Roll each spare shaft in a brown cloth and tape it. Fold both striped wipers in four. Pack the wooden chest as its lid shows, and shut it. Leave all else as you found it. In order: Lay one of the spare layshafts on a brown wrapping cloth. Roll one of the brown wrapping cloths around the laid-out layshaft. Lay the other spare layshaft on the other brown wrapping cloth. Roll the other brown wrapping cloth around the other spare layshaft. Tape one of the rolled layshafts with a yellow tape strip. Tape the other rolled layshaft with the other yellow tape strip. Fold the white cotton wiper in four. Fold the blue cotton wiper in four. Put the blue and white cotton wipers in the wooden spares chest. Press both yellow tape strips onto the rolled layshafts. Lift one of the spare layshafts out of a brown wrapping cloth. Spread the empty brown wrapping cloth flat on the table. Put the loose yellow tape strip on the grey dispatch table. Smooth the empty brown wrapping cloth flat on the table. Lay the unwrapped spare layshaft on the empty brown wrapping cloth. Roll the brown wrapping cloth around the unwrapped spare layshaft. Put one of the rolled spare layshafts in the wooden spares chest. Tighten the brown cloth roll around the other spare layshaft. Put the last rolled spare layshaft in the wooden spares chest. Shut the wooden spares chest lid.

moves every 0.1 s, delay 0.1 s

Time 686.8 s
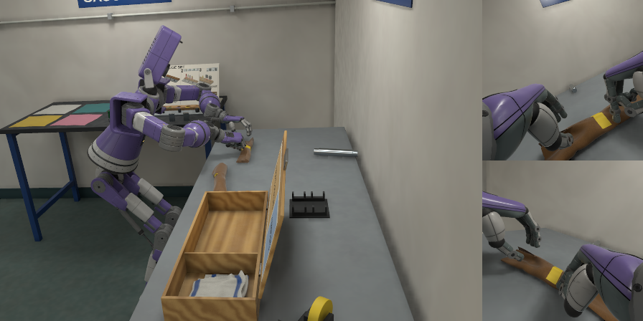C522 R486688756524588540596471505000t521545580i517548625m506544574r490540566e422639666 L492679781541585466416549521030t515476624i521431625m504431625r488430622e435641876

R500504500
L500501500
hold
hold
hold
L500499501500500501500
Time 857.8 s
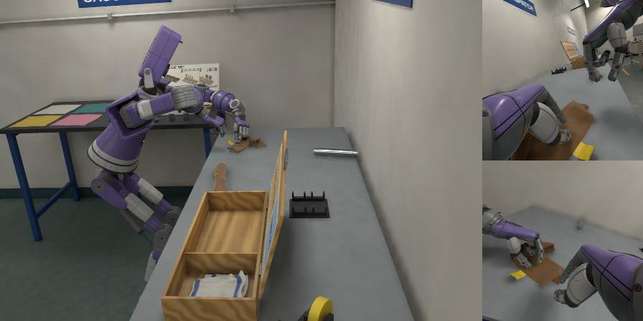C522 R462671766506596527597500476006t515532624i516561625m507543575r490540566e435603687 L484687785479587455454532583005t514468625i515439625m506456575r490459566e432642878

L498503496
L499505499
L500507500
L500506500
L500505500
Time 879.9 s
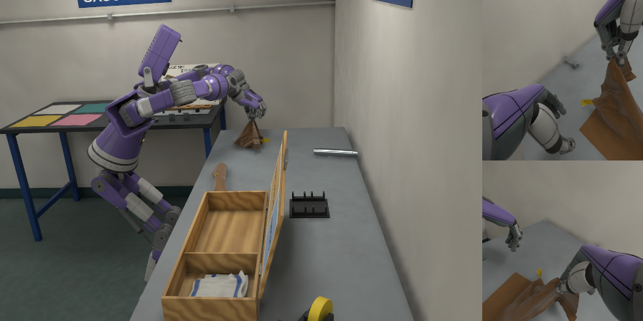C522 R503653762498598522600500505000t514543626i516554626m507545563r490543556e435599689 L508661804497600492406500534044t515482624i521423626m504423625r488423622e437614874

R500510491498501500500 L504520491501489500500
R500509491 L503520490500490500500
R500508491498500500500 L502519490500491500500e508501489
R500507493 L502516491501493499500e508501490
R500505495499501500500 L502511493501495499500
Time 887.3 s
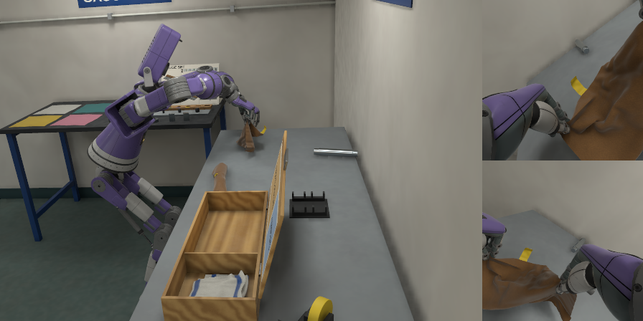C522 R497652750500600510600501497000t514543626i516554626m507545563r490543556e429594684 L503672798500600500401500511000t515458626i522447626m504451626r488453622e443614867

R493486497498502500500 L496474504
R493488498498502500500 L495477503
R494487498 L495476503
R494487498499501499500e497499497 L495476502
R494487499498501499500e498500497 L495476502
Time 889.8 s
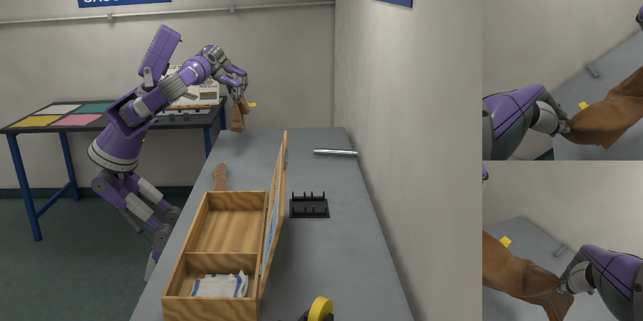C522 R486625747508600499599492489000t514543626i516554626m507545563r490543556e426591682 L492625801508600499401508511000t515458626i522447626m504451626r488453622e434599871

hold
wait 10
R497502500500500501500 L497500500
R494505501500500502500 L494501501500500502500
R490508501501500504500 L490501502501500504500
R488511501501500505500 L487502502501500505500
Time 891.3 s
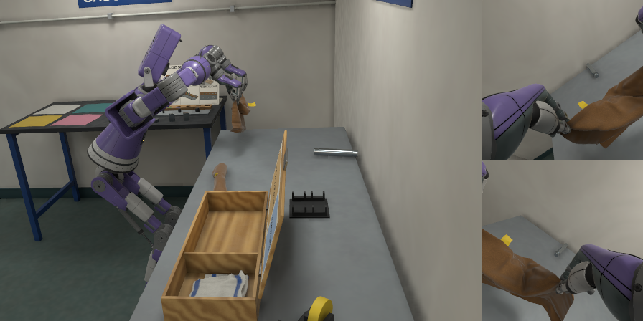C522 R485626747507600499599493489000t514543626i516554626m507545563r490543556e426591682 L491625801507600499401507511000t515458626i522447626m504451626r488453622e434599872

R485515502501500506500 L484504502501500507500
R483518503501500508500 L483505502501500508500
R483519502501500508500 L483506503502500508500
R484520502501500508500 L484507502502500508500
R485522501501500508500 L485508502501500508500
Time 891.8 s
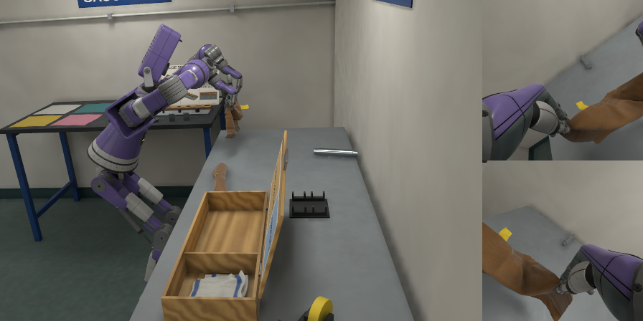C522 R476635748494600501599506489000t514543625i516554626m507545563r490543556e426594680 L482628802494600501401494511000t515458626i522447626m504451626r488453622e433599872

R486522501501500508500 L487508502501500507500
R486524501501500506500 L488509503501500505500
R485527501501500505500 L488511502501500503500
R485529501501500504500 L488513502500500502500
R487529501500500503500e501509496 L488514501500500502500
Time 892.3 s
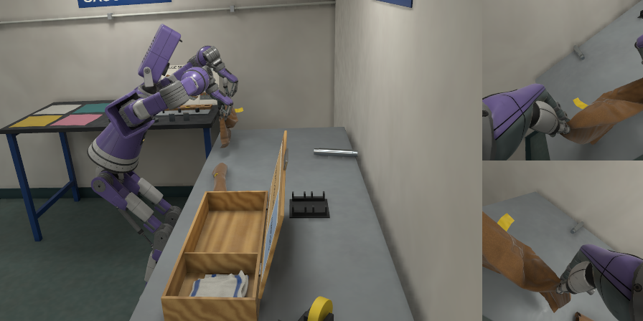C522 R468648748483599502598517489000t514543625i516554626m507545563r490543556e427600678 L475632803485599502402485511000t515458626i522447626m504451626r488453622e432600874

R490526500500500503500e501508497 L491515501500500502500
R494521500501500503500e501507498 L495516501
R499517500501500501500e502509498 L503516500500500498500
R504513499500500498500e502507499 L510517499499500495500
R509510498499500497500 L519517497499500493500
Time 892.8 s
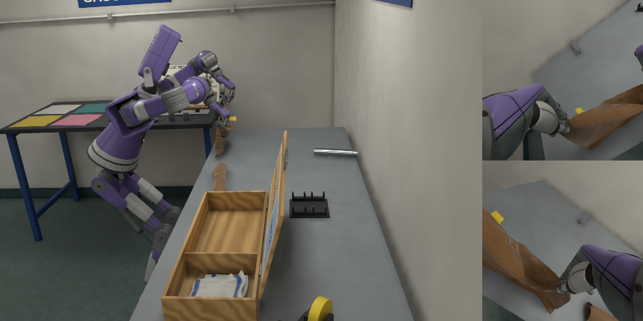C522 R465658748479598503597521490000t514543625i516554626m507545563r490543556e428603677 L472640803484599502402484511000t515458626i522447626m504451626r488453622e432603876

R512509498499500497500 L526519496499500492500
R514508498500500497500 L530518495499500492500e506508497
R514507498500500496500 L531518495498500492500e506509497
R513507498499500496500 L529519496498500491500e506511497
R513506499499500496500 L528520496499500491500e506511498
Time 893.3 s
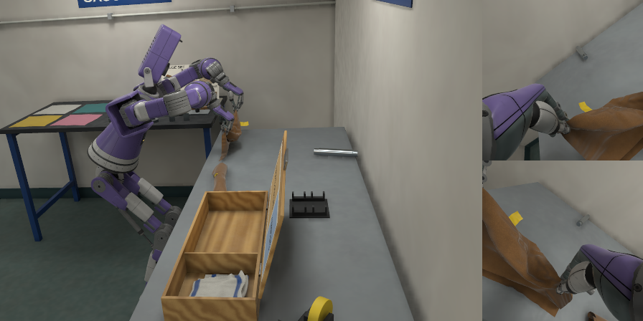C522 R471663748485599502598515490000t514543625i516554626m507545563r490543556e429606677 L485649802497600501401497511000t515458626i522447626m504451626r488453622e434608875

R514506499500500496500 L528520496499500491500e506510497
R514506499500500496500 L528520496498500492500
R513506499499500496500 L526520496498500492500
R513506499499500496500 L525520496499500491500
R513505499499500496500 L523519497499500492500
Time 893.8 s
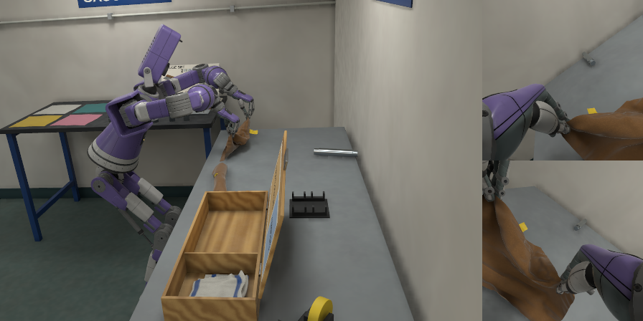C522 R478666747492600501599508490000t514543625i516554626m507545563r490543556e431609678 L501660800513599499401513511000t515458626i522447626m504451626r488453622e439615872

R512506499500500497500 L521519497499500494500
R512505499500500497500 L519518497499500496500
R511505499500500497500 L518516497499500496500
R510505500500500497500 L515514498499500496500
R509504500 L512511498499500496500e504505495
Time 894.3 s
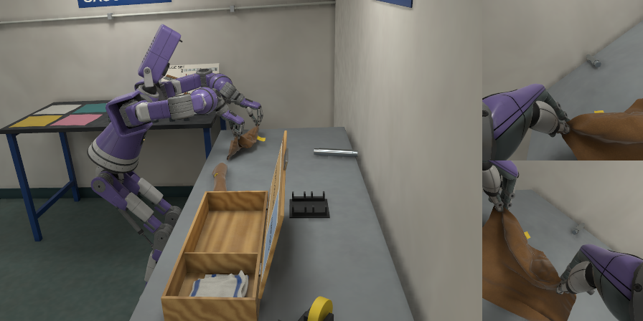C522 R484669747497600501599503490000t514543625i516554626m507545563r490543556e432611679 L511668799521598498403521511000t515458626i522447626m504451626r488453622e442620870

R506503500500500498500 L508509499
R504502500 L506506499500500498500
R502501500
hold
hold
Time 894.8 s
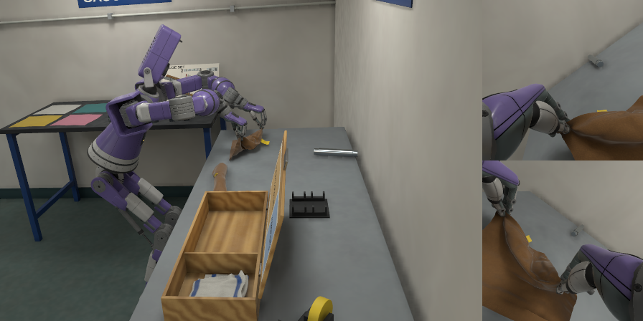C522 R487670747500600501599500490000t514543625i516554626m507545563r490543556e433612680 L516673799525597498404525511000t515458626i522447626m504451626r488453622e443622868

hold
hold
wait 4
R502500499499500498500t505531486i506469484m500499501r500500501
R504500499499500495500t503512494i502487494m500498504r500499504
R504500499499500493500t501490499i499509500m500500506r500499505
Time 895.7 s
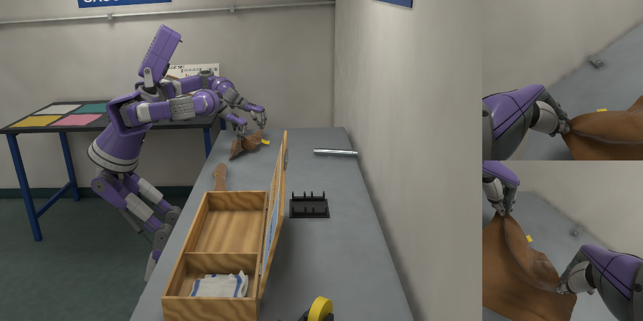C522 R488670747501600500599499490000t514543625i516554626m507545563r490543556e433612680 L516673799525597498404525511000t515458626i522447626m504451626r488453622e443622869

R504500498499500493500t502484499i499515499m500500506r500497507
R504500497499500494500t502480499i499518499m500500504r500498507
R505500498499500494500t500486500i499511500m500500503r500499505
Rt500495500i500503500
Rm500500502
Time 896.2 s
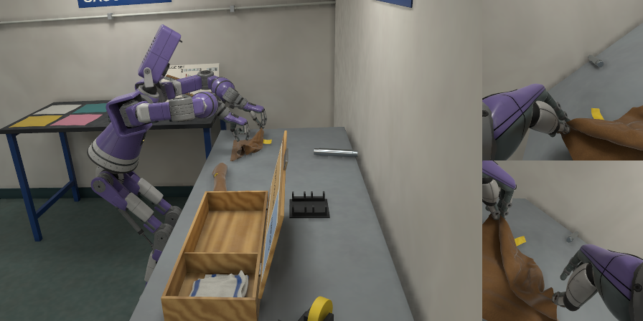C522 R491670746513599499599487490020t515523624i515571625m507544571r490540566e433613679 L516672799525597498404525511000t515458626i522447626m504451626r488453622e443622869

Rt500501500m500500502
hold
Rm500500502
R501497499
R501494497501500500500e497495498
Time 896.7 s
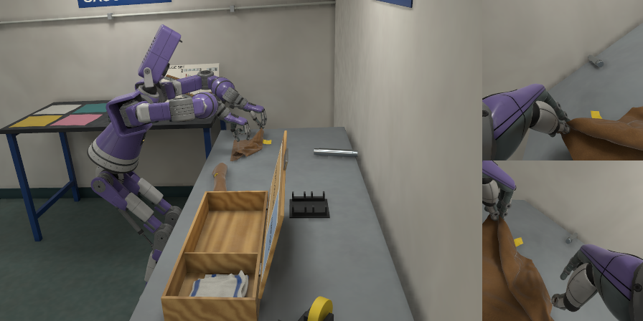C522 R491670746513599499599487490018t515524624i515570625m507544573r490540566e433613679 L516673799525597498404525511000t515458626i522447626m504451626r488453622e443622869

R502489495e495493496
R502486493502500499500e493493494
R503484491502500499500
R503484488503500500500
R504487483
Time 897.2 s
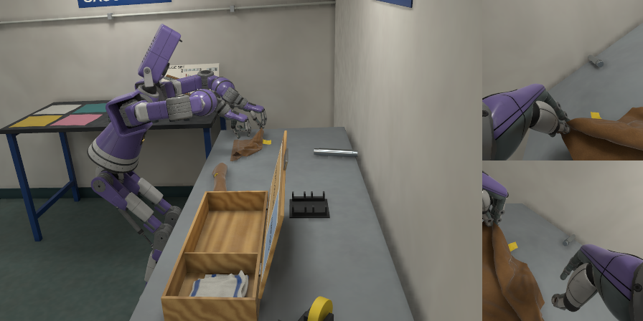C522 R492665744514599501598486490018t515524624i515570625m507544574r490540566e430610676 L516672799525597498404525511000t515458626i522447626m504451626r488453622e443621868

R503491480502500501500
R502495479502500502500
R502497478501500503500
R502498479
R501499482500500502500
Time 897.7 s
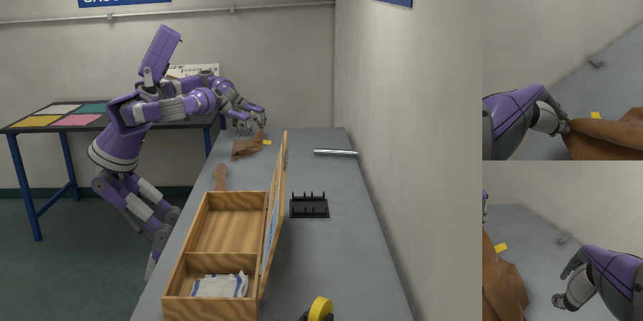C522 R494660734511599505599490489018t515524624i515570625m507544574r490540566e424610670 L516673799525597498404525511000t515458626i522447626m504451626r488453622e443621868

R500499486
R500500491
R500500496
hold
hold
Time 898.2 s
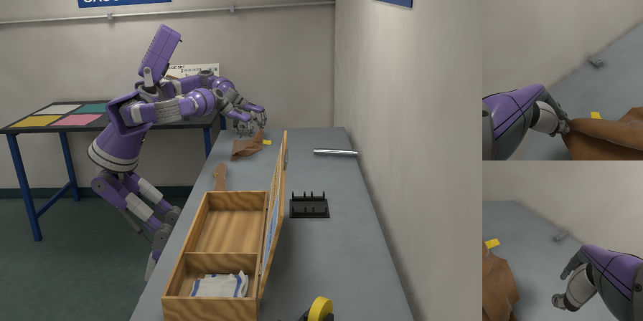C522 R494660728509599505599491489018t515524624i515570625m507544574r490540566e420611666 L516672799525597498404525511000t515458626i522447626m504451626r488453622e443621868

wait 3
L502502500
L504505500
L506509500
L508512499
L510515499
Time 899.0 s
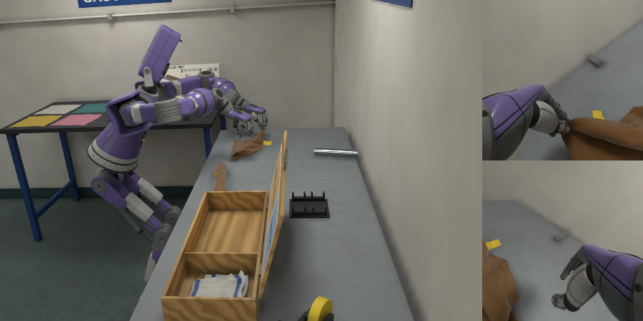C522 R494660728509599504599491489018t515524624i515570625m507544574r490540566e420611666 L518676799525597498404525511000t515458626i522447626m504451626r488453622e444623867

L511516500
L512517501
L511517500
L510516499
L509514500
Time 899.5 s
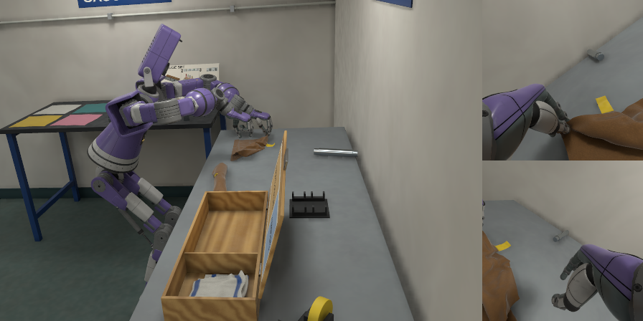C522 R494660728509599504599491489018t515524624i515570625m507544574r490540566e421611666 L524684799525597498404525511000t515458626i522447626m504451626r488453622e446628864

L506511500
L504508500
hold
hold
hold
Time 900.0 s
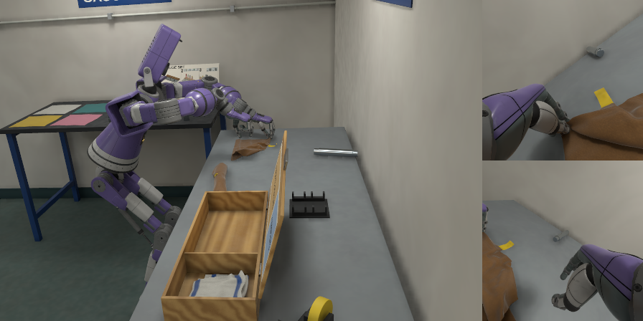C522 R494660728509599504599491489018t515524624i515570625m507544574r490540566e421611666 L526688799525597498404525511000t515458626i522447626m504451626r488453622e447630863

Lt504469486i497520491m501508495r500498500
Lt502487494i499504498m500496498r500493500
Lt500510499i499490500m499487500r499483500
Lt500518499i499484499m499484500r500481501
Lt500521499i499483498m500486499r500488500
Lt500513500i500490499m500490499r501492499
Lt500504500i500497500r500496499
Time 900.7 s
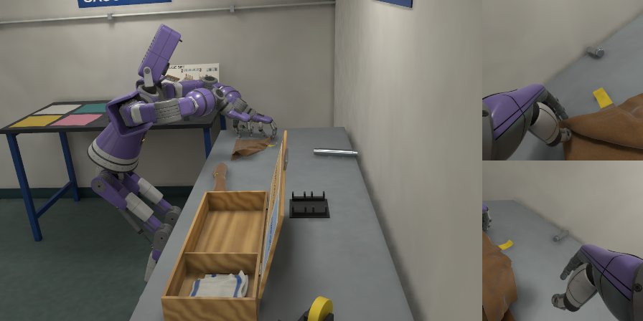C522 R494660728509599504599491489018t515524624i515570625m507544574r490540566e420611666 L526688799525597498404525511022t515472624i521433625m504436626r487434623e447630863

hold
hold
Li500501500
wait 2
Rt500499500i500501500m499499501
Rt499492502i500510502m499500512r500499505
Rt499479502i500521502m498509532r499502526
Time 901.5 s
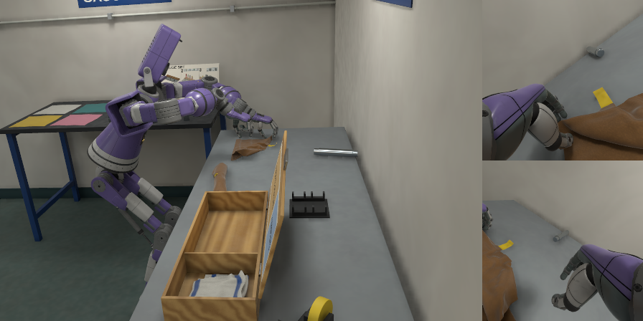C522 R494660728509599504599491489019t515523624i515570625m506543575r490540566e420611666 L526688799525597498404525511030t515476624i521431625m504430625r487430622e447630863

Rt500470499i503530499m498538547r497528551
Rt501473497i505525497m498560538r497556549
Rt501482497i505516497m499553519r499557529
Rm500527503r500538506
Rm500510499r500516498
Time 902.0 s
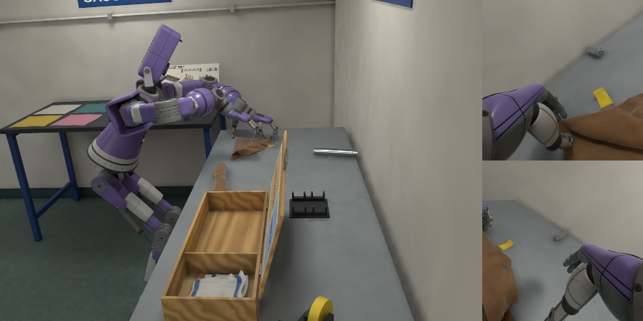C522 R494660728509599505599491489096t515489623i520605624m504601626r488593623e420611666 L526688799525597498404525511030t515476624i521431625m504430625r487430622e447630863

Rr500510498
R499501500t499505501i500495501m500496499r500496499 L500498500
R497502501500500501500t500511502i500489501m500489500r500488500 L500493501e500493501
R495504502t500516501i500489500m500488500r500488500 L500486502500500501500
R492505503500499501500t500513500i500493499m500488500r500489500 L498479503500500502500
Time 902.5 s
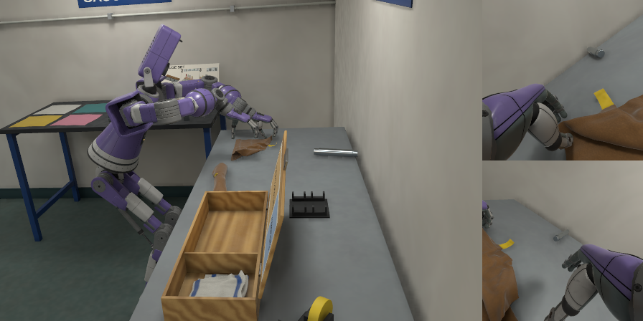C522 R493661728508600504599492489087t515495624i521596627m504598625r488594622e420611666 L526686799525597498404525511030t515476624i521431625m504430625r487430622e447629863

R490506504500499501500t500510500i500492499m500488500r500488500 L493475503500500504500
R488508504500499502500t500511500i500488500m500488500r500488500e498498499 L486475504501500506500
R487510505t500514500i500488500m500488500r500488500 L479479505501500506500
R488510505499499502500i500488500m500488500r500488500 L472487505501500506500
R488511505499499502500t500510500i500488500m500488500r500495500 L468493505501500506500e491491512
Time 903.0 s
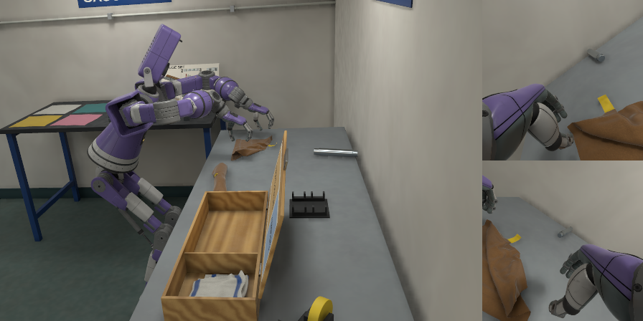C522 R487665730506600504599495491047t515517624i521579625m504578625r488575622e420612666 L517674801516599498402516510030t515476624i521431625m504430625r487430622e443621868

R489511505500499502500t500500499i500498500m500499500r500498500 L467495505501500505500e489492514
R488512505500499502500t500511498i500494499m500497499r500498500 L466496505501500505500e489494514
R489512506t500502500i500497500m500497500r500497500 L466497505501500505500e490496512
R489513506499499502500t500502501 L467500505501500505500e491498511
R490513505499499502500t500503500i500497500m500498500 L466502504501499505500e491498510
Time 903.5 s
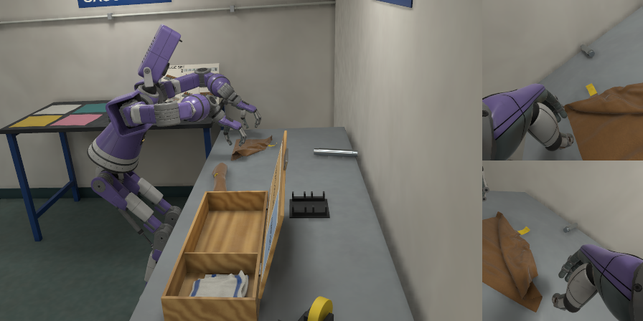C522 R481671732503600503600497492032t515524624i521570625m504570625r488570622e420614666 L499673803508600499401508511030t515476624i521431625m504430625r487430622e437618874

R491512505499499502500t501517496i500491498m500496499 L467505503501498505500
R491513505499499501500t500503500i500498500m500499500 L468510502501497504500
R492513505498499501500t500496501i500502501m500501501 L471512500500498504500
R493512504 L474513499500498503500
R495510503499500501500m500501500 L479512499500498503500
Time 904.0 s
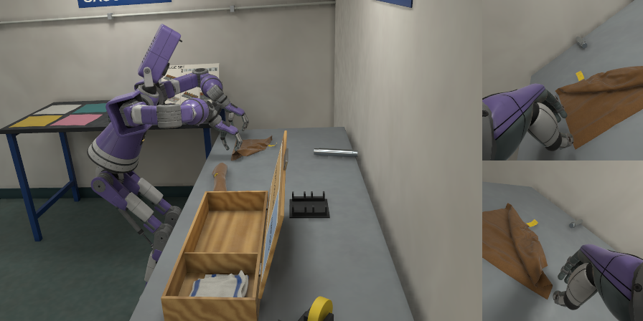C522 R476678735501600501600499494028t515526624i521568626m504569626r488570622e422616667 L483677803502600500400502507030t515476624i521431625m504430625r487430622e435620877

R496508502 L484510499
R498504502500500501500 L491506499
R499502501
hold
hold
L500500500
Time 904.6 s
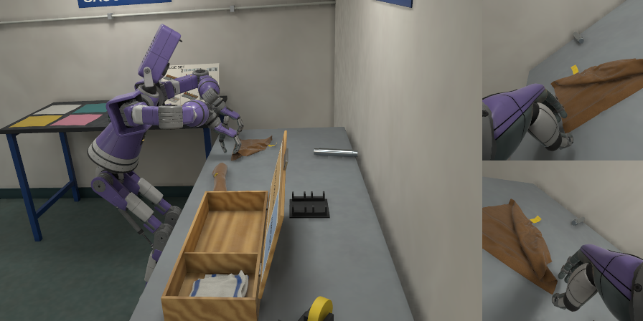C522 R475680735500600500600501494030t515525624i521569626m504569625r488570622e423617667 L478680803500600500400500506030t515476624i521431625m504430625r487430622e435621877

L501501501
R501502501 L502502501
R501504503 L503504501
R501507504500501500500 L505506502500501500500
R502509504 L506508503
R502511504500502500500 L506510503500502500500e499501501
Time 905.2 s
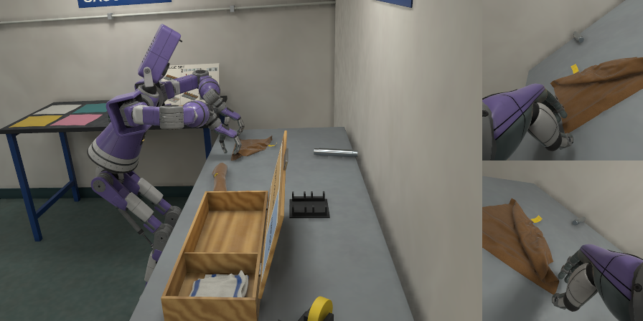C522 R475681736500600500600500494030t515525624i521569626m504569625r488570622e424618668 L480681803500600500400500506030t515476624i521431625m504430625r487430622e435622878

R501512504 L505512502
R500512502500501500500 L504513502500502500500
R500512501500501500500 L502513501
R501511500 L501511501
R500509500 L500509500
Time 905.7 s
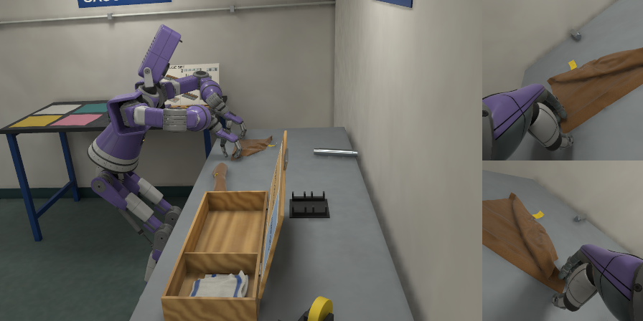C522 R476687738500600500600500491030t515525624i521569626m504569625r488570622e426621670 L482687805500600500400500509030t515476624i521431625m504430625r487430622e434624878

R500506500 L500507500
R500504500
Ri501501500 L500503500
R499504500
hold
hold
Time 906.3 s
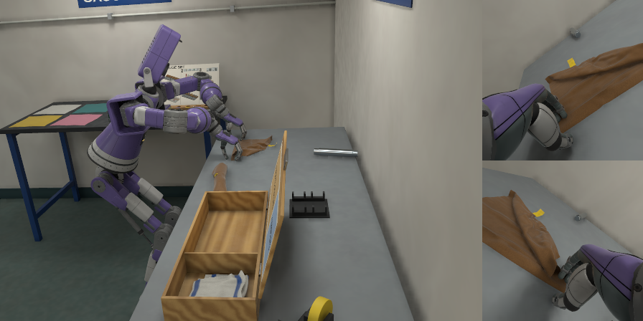C522 R476689738500600501600500491029t515525624i521569625m504569625r488570622e426623670 L482690805500600500400500509030t515476624i521431625m504430625r487430622e435625878

R500504500t500504500i500496500m500496500r500495500 Lt500495500i500505500m500504500r500505500
R501504500 L501503500
Rt500505500i500495500m500495500r500495500 Li500505500m500504500r500505500
R501504500t500505500i500495500m500495500r500495500 L503503500t500494500i500505500m500504500r500505500
R502504500t500505500i500496500m500496500r500495500 Li500505500m500504500r500505500
R502504499t500505500i500496500m500495500r500495500 L503503500t500493499i500505500m500504500r500505500
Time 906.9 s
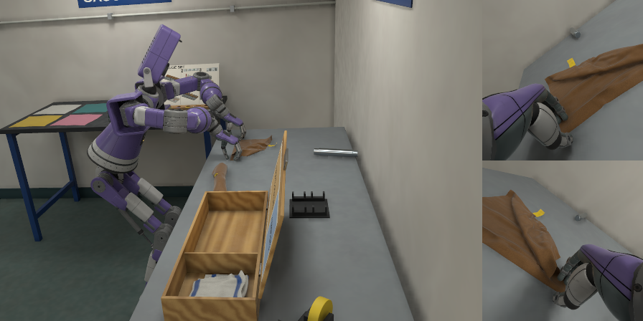C522 R476689738500600501600500491021t515528625i521564625m504563625r488564622e427623670 L482690804500600500400500509023t515474625i521437625m504435625r487436622e435625878

R502504499t500506499i500496500m500495500r500495500 L503503500t500492499i500505500m500504500r500505500
R503504499t500507499i500496500m500495500r500495500 Li500505500m500504500r500505500
R503504499t500508499i500495500m500495500r500495500 L503503500t500495500i500505500m500504500r500505500
Ri500496500m500495500r500495500 L502503500t500496500i500505500m500504500r500505500
R501504499t500505500i500496500m500496500r500495500 Lt500495500i500505500m500504500r500505500
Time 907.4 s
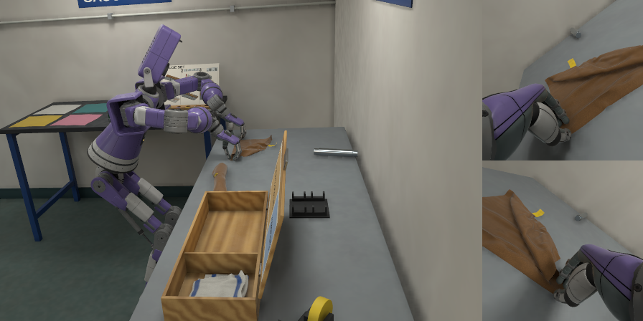C522 R478689738500600501600500491008t515533624i521557625m504556625r488556622e427623670 L483690804500600500400500509009t515467624i521445625m504441625r487444622e435625877

Rt500504500i500496500m500495500r500494500 L502503500t500494500i500505500m500504501r500505500
R502504499t500505500i500496500m500495500r500494500 Lt501493500i500506499m500505500r500506500
Rt500506500i500496500m500495500 Lt500493500m500505500
Rt500507499i500495499 L502504500t501492499m500506499
Rt500508499 Lt501490499m500505500
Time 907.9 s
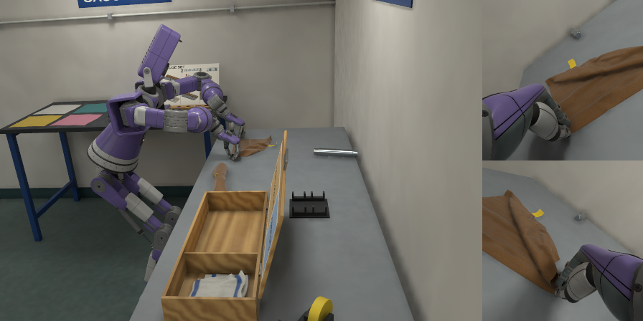C522 R478689738500600501600500491000t515537625i521551625m504549625r488548622e427623671 L484689804500600500400500509000t514464626i521452625m504448625r487452622e435625877

Rt500509499i500497499 L502504500t501490499m500504500
Lt502484494i499506497m500502498
Rt501510497m501498499 Lt503471488i498515493m501507496
R502502499t502522491i499490496m501494497 L501502500t505462482i497520490m501510494
R501499499t504534485i498482492m501491496 L501498500t505465484m501510496
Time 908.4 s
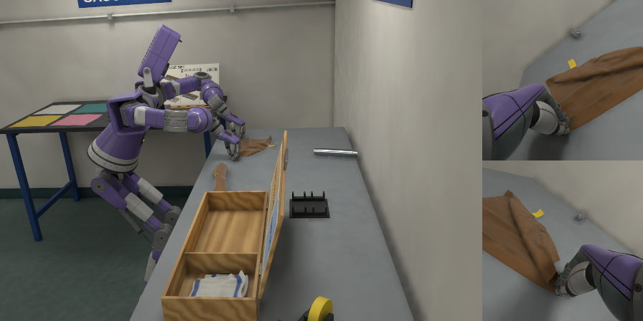C522 R478689738500600501600501491000t515540626i521550625m504547625r488547622e427622671 L484689804500600500400500509000t514458625i521451625m504453625r487453622e435625877

R501492500t504534484i497480491m501490495e500492501 L501492500
R500486500 L501485500
R499481501500501500500m502492495 L500480499
R499478500 L501478499500501500500e498487502
R499476500 L501477499
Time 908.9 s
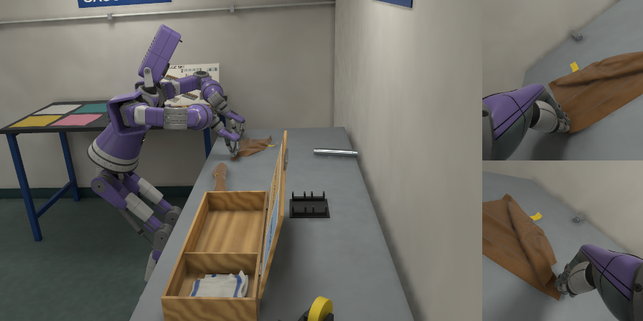C522 R478683738499600501599501490000t513547624i522549625m503546625r488547622e426618670 L484683804500600500400500509000t516456625i522450626m507453626r487453622e435622878

R499476500t502497500i499501500m501505500r500504500 L501477500
R499479501 L501478500
R500481501500501500500 L501481500500501500500
R500485500t501508497i499493498m501499500 L501485500
R500489500t502511496i500493497m501498499 L500489500
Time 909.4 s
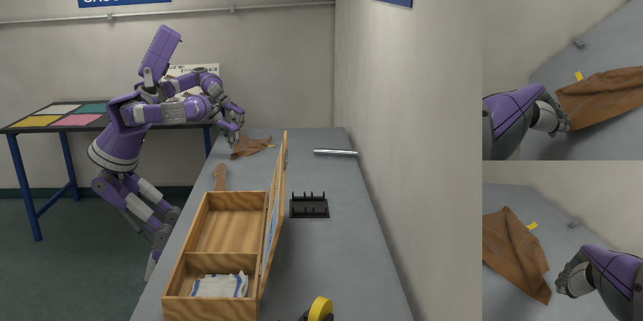C522 R478673738500600500599501489000t514543624i521552626m504550625r488551622e425613670 L485673804500600500401500510000t516456625i522450626m507453626r487453622e434618878

R500494500t501503499i500497499m500499500 L500494500
Rt501501499i500498499m499500500
Rm499500500
R500500500
Rt501503499m501499500
R500501500m501500500r500501500
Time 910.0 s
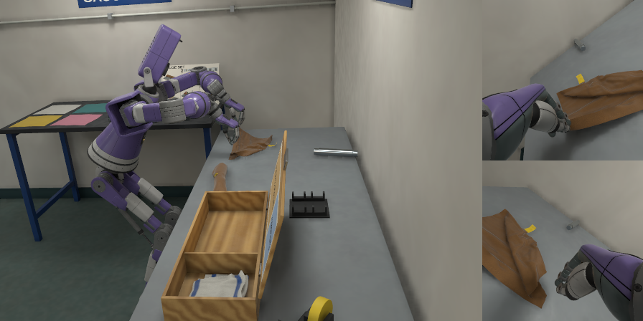C522 R478670738499600501599501489000t514543624i522551626m503550625r488551622e425612670 L485670804500600500401500511000t516456625i522450626m507453626r487453622e434617878

R499503501499500500500t500495500i500505500m500506500r500507500
R498506503499499499500t500484501i501515502m500515501r499517501
R497510505498499499500t500479500i500518500m500519500r500519500
R495513506498499499500i500515500r500513499
R495516507498498498500i499508499m500509500r501506499
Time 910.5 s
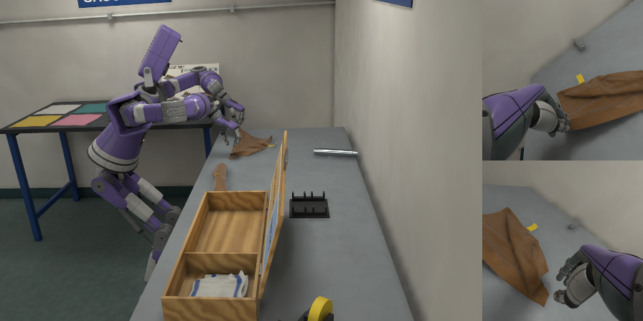C522 R477673739501600498599499490024t514527624i522566626m504566626r487568622e426613671 L485670804500600500401500511000t516456625i522450626m507453626r487453622e434617878

R495518506498498497500t501497500m500504500
R496520505497498498500r500501500e507505505
R497520505497498498500t501500501e509506507
R498520503497498498500 L500500500
R498520502
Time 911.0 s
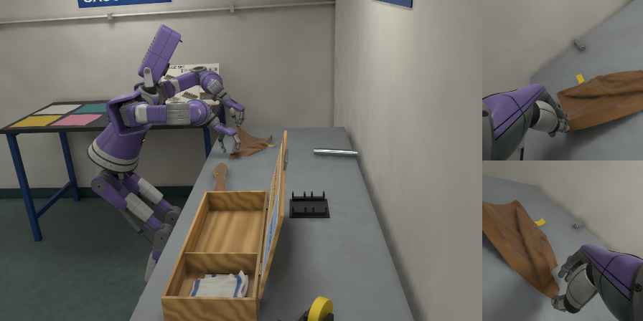C522 R475684742505600494600495494035t515522624i521572626m504572625r488572621e430617675 L485670804500600500401500511000t516456625i522450626m507453626r487453622e434617878

R499517500499499499500
R500515500
R500512500
R500507500
hold
